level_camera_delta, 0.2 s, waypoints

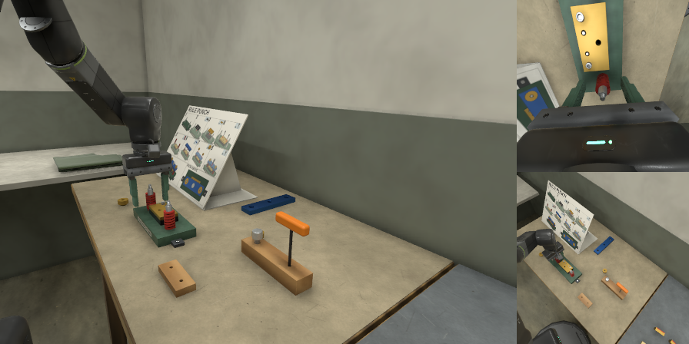R -278 290 734, 0 100 0, -81 0 -59, 66. Base. Camera 342, 1 28 96, 100 -2 0

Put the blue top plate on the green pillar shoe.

R500500500500500500502 B500500500
